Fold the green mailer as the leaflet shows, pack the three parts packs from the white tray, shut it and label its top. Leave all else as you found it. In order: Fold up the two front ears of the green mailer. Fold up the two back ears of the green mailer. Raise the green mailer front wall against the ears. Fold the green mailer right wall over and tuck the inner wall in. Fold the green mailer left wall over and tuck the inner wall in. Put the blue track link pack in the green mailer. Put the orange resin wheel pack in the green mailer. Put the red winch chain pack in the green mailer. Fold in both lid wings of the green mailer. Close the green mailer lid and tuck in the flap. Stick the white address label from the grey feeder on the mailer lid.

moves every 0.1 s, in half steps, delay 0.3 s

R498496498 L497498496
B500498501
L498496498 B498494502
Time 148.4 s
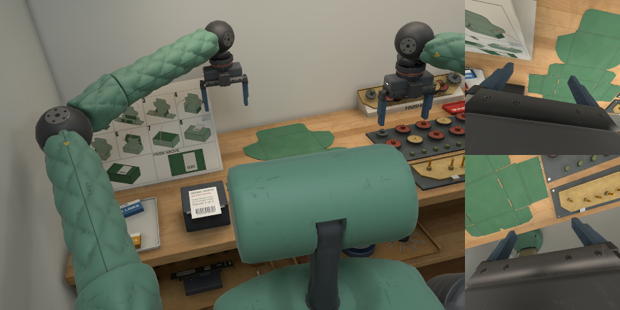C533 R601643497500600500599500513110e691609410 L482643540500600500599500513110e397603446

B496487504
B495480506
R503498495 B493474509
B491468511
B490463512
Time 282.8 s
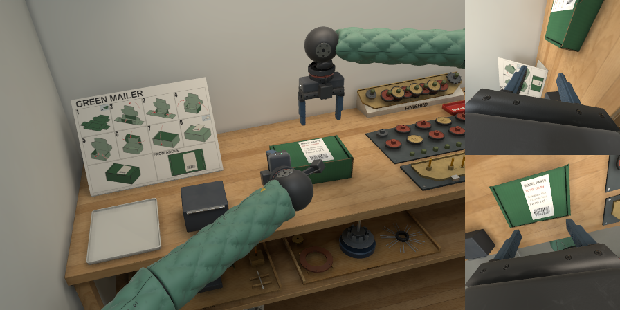C533 R549644509500600500599500514090e673603486 L511655475487534593506594466060e433640332

hold
hold
hold
hold
hold
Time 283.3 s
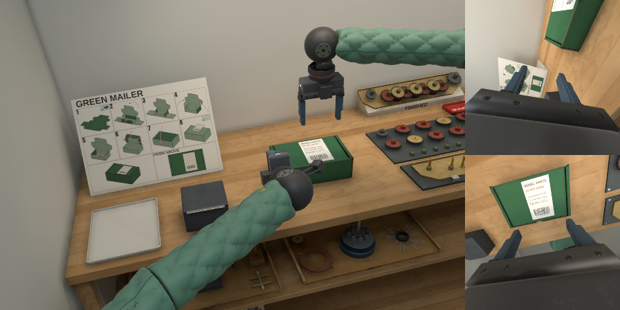C533 R549645509500600500599500514090e673603486 L511655475487534593506594466060e433640332

hold
hold
hold
hold
hold
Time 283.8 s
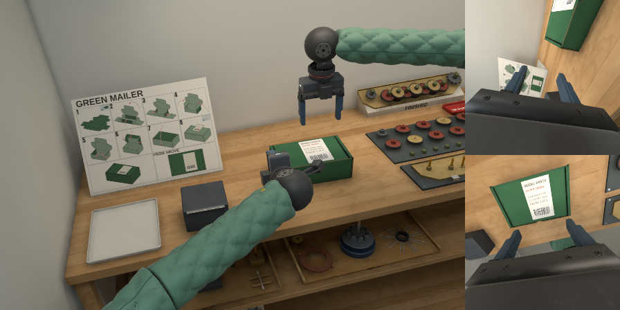C533 R549645509500600500599500514090e673603486 L511655475487534593506594466060e433640332

done
